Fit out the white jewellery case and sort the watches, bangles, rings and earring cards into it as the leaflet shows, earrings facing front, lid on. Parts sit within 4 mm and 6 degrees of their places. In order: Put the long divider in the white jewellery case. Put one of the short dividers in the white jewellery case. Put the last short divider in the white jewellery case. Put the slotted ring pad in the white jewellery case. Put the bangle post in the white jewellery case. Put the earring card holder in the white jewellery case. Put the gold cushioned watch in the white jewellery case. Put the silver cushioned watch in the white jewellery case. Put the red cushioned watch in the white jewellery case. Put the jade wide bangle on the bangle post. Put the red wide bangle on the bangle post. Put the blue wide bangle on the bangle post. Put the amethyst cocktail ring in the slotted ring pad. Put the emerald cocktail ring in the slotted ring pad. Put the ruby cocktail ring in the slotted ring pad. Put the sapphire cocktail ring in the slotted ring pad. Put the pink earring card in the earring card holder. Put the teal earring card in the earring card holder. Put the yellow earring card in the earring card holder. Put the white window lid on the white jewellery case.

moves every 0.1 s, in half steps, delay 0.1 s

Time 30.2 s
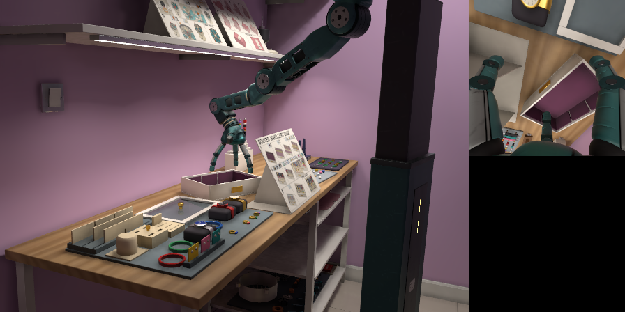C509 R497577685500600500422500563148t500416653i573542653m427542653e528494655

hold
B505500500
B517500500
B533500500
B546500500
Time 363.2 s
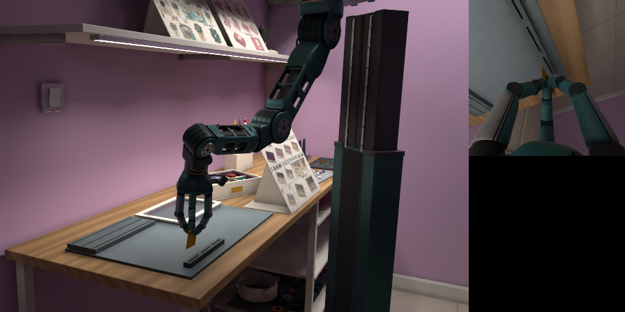C509 R470585533491599488519490402000t500493652i508505654m494504652e525527570

R504444554488480528500
R502452582497488522500
R499470602505496513500
R494486613511504505500
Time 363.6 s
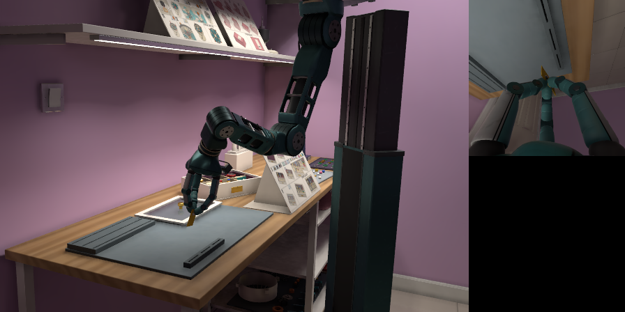C509 R471575548477596483529490405000t500493652i508505654m494504652e536536584

R490496615512508501500
R490500615512512496500
R490500615512514494500
R489500614511516491500
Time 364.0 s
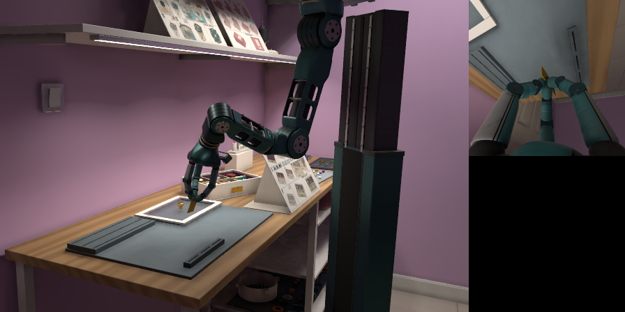C509 R469575570478597491523496403000t500493652i508505654m494504652e539538591

R489500614511518488500
R491500614509520487500
R491500614506520487500
R493500615503520485500
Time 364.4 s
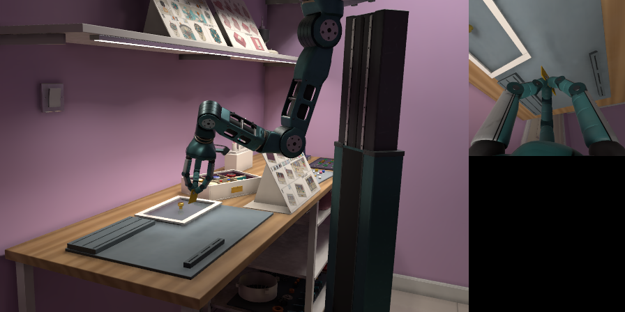C509 R467575597487599500509501400000t500493652i508505654m494504652e536538598

R496498617501520484500
R500498615500522483500
R505500616499522484500
R507500615498518489500
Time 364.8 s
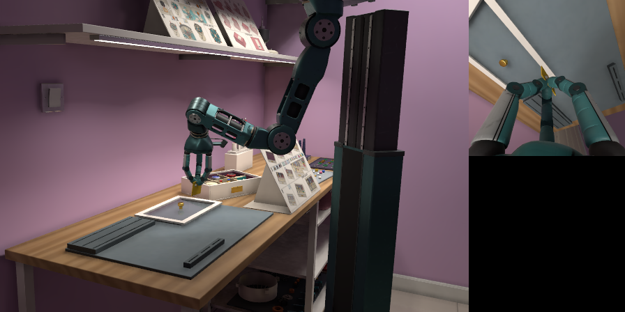C509 R468575622499600499493499400000t500493652i508505654m494504652e530537604

R513500614500514493500
R520498614501510498500
R526498613501508498500
R530498611502508501500
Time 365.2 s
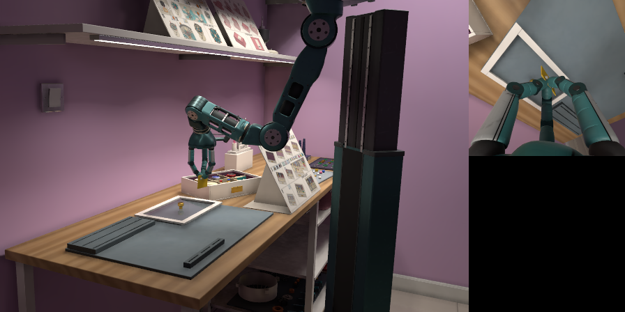C509 R472574646502600498485498401000t500493652i508505654m494504652e529536613

R534500609502508501500
R539500608502508501500
R543498606503508500500
R547498604503508500500
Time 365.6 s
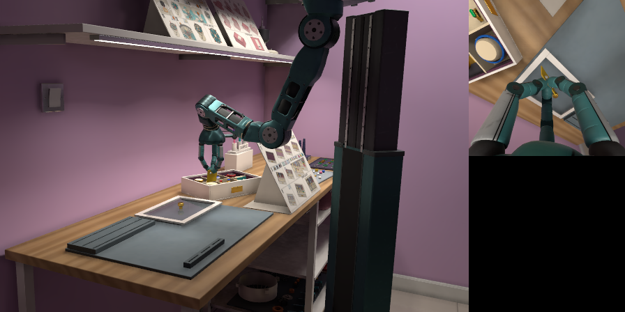C509 R480574669502600498479498402000t500493652i508505654m494504652e530535621

R550500603502506501500
R552500604502506501500
R554498601503508500500
R555498602503508500500
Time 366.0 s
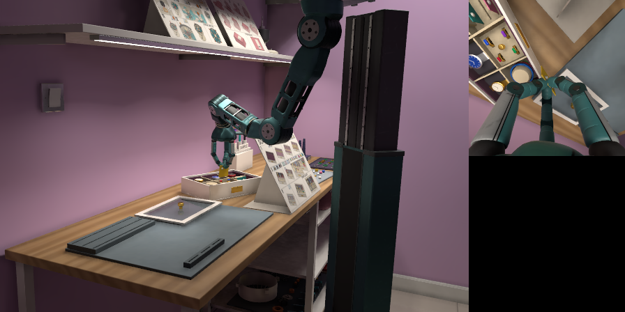C509 R491574690502600498474499403000t500493652i508505654m494504652e532533630

R555500602502506501500
R554498601502506501500
R554498601501506498500
R549500600501506498500
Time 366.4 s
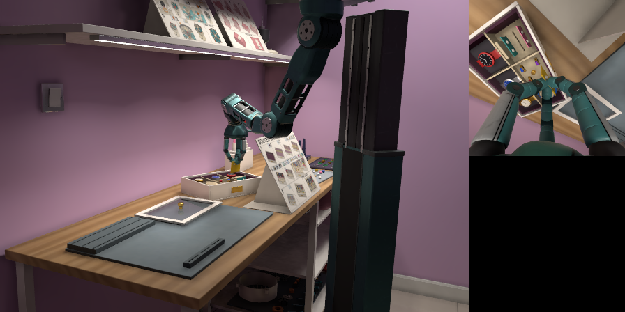C509 R503574712502600498470499405000t500493652i508505654m494504652e533528642

R543504596502506501500
R531520575
R520538548503504500500
R508554523
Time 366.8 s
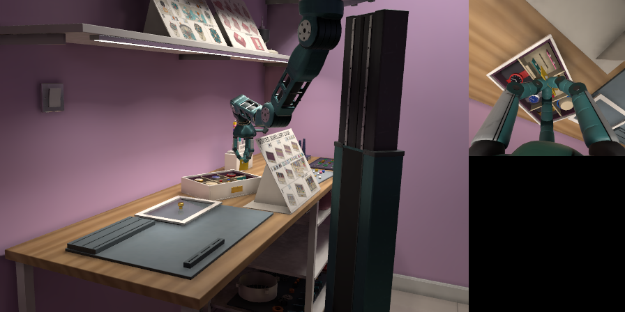C509 R510578728501600498466498406000t500493652i508505654m494504652e533521653

R501560506
R498556499
R498548499
R498528499
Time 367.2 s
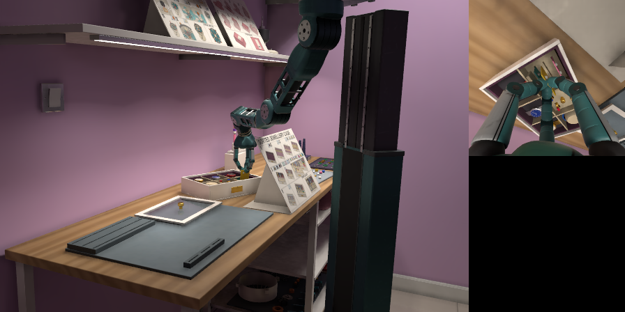C509 R510590729502600499466499406000t500493652i508505654m494504652e533520655

R498510499500502500500
hold
hold
hold
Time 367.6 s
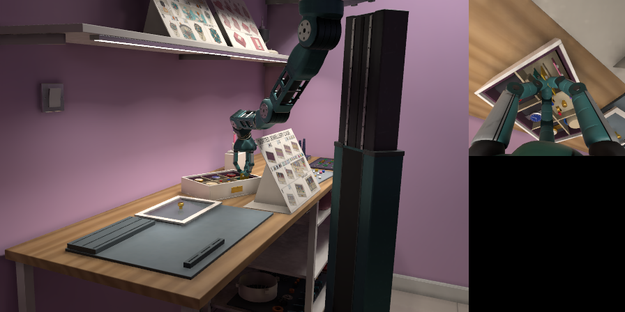C509 R510591729502600499465499406000t500493652i508505654m494504652e532519656

hold
hold
R500504500495500494500
R499508502489500488500
R498512503491500489500
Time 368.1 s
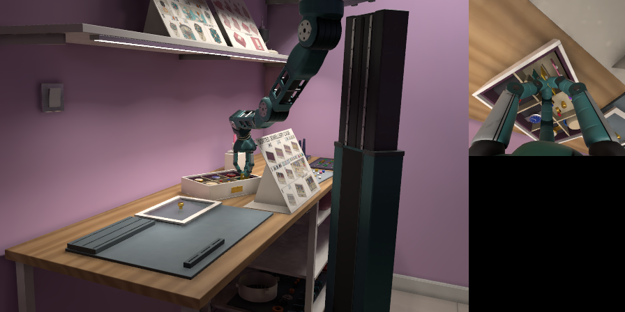C509 R510592729506600495465497406000t500493652i508505654m494504652e530515659

R500518500
R501522498
R501518498
R498510499
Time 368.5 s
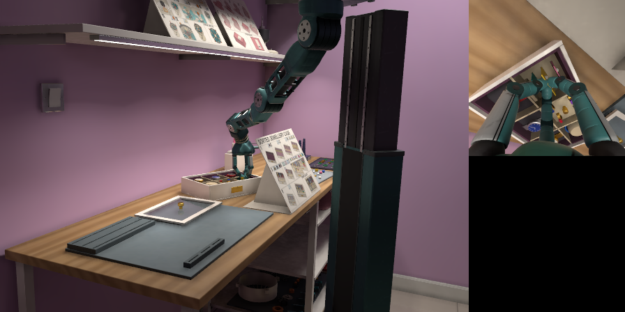C509 R510596729508599493465496406000t500493652i508505654m494504652e527509664

hold
hold
hold
hold
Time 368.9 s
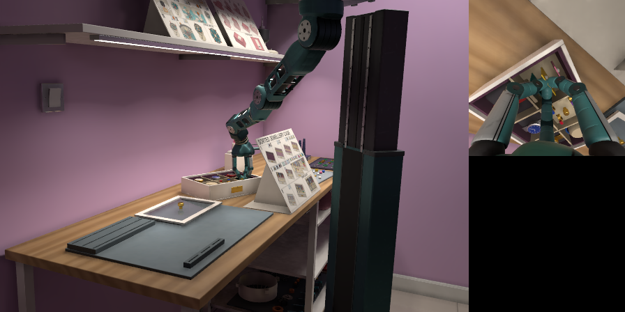C509 R510597729508599493465496406000t500493652i508505654m494504652e527508664

hold
hold
hold
Rt500509495m512493492
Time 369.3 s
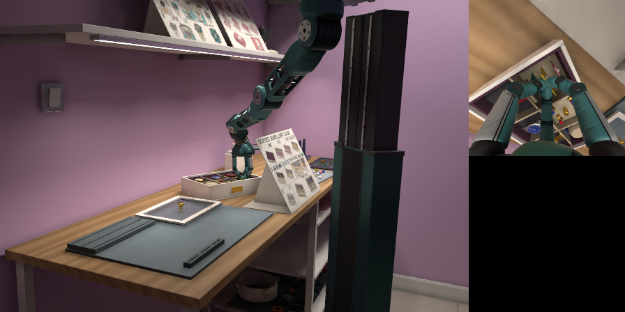C509 R510597729508599493465496406000t500493652i508505654m494504652e527508664

Rt500506496i488493492m508495494
Rt500499499i497498496m500500498
Rt500494501i503502499m495503501
Rt500493501i504502499m494503501
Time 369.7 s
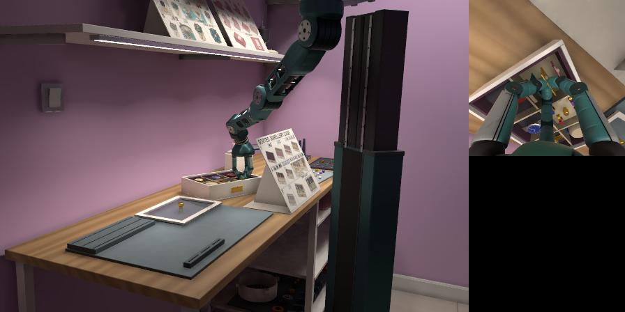C509 R510597729508599493465496406003t500491651i510506653m492504651e527508664

Rt500493502i503502500m494504502
Rt500497500m497502501
hold
Rt500501500
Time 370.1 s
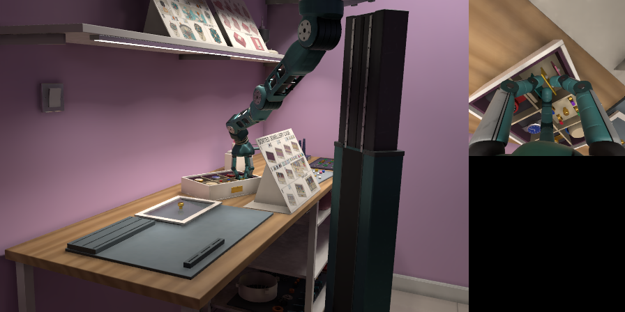C509 R510597729508599493465496406013t500485652i513507652m487507653e527508664

Rt500501500
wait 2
R500498500t500498500i501501500m499501500
R500496500
R501494498
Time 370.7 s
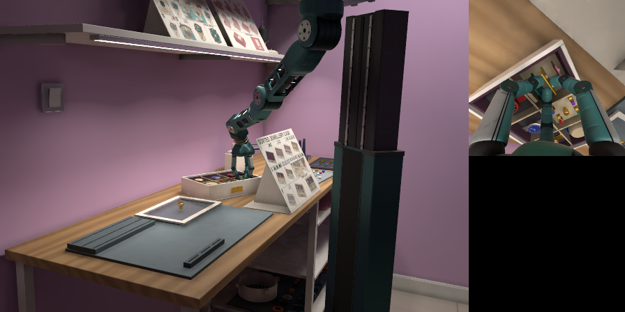C509 R510596729508599493465496406015t500484653i513508652m487508653e527509664

R501494498
R500492500
R500486500
R500474500
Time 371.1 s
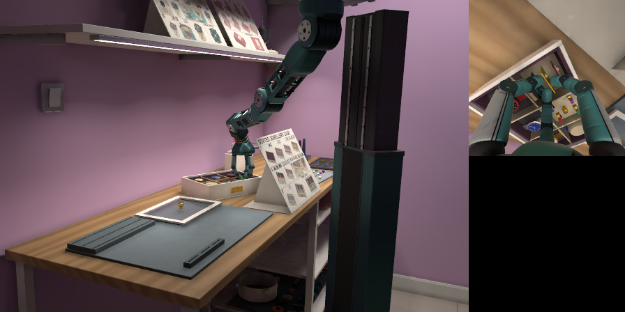C509 R510594729508599493465496406016t500484653i514508653m486508653e528511662

R500462500
R501458498
R501462498
R501478498
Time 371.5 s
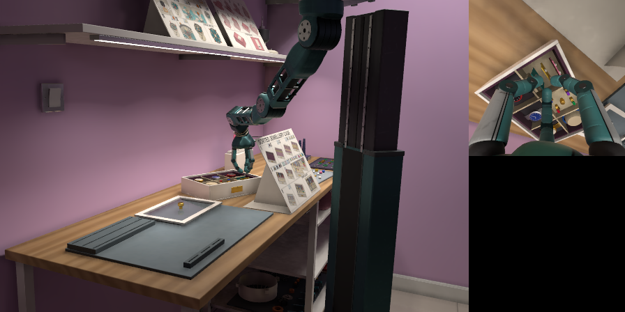C509 R510587728508599493465497406016t500484653i514508653m486508653e529515659

hold
hold
hold
R500498500
Ri501500500m499500500
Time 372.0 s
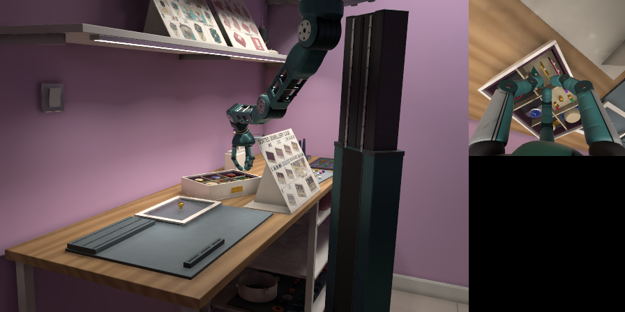C509 R510585729508599493465496406016t500484653i514508653m486508653e530516659

Rt500490503i509505503m491505503
Rt500468506i528516506m472516506
Rt500448503i546527503m454527503
Rt500447498i549528497m451528497
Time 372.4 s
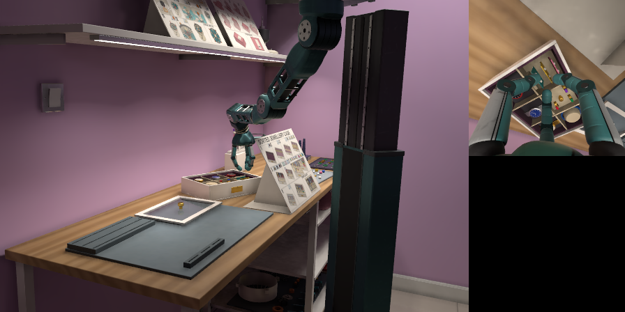C509 R510585729508599493465496406053t500464658i530517657m470517658e530516659

Rt500464495i535520494m465520494
Rt500479495
Rm493504497
hold
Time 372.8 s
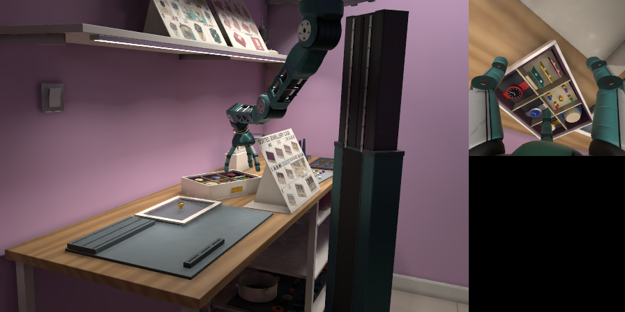C509 R510585729508599493465496406148t500416653i571541653m429541653e530516659

Rt500499499
R500498500499498502500t500507500i498499500m502499500
R498484496t500513500i493496500m507496500
R491470489500496500500t500513500i490494500m510494500
